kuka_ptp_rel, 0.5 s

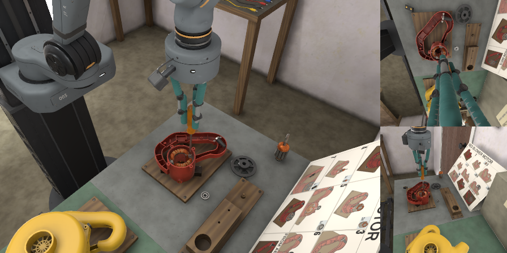R joints -7 -5 13 95 -24 85 -143, 542 86 211, 0 1 -100, 77 63 1, 18. Torso joints 746. Camera 825 -267 670, -43 53 -73, 77 64 2

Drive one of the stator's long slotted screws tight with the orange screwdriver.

PTP_REL {A1 -0.82, A2 1.07, A3 -0.11, A4 1.05, A5 0.45, A6 -1.44, A7 2.20}
GRIP(9.9)
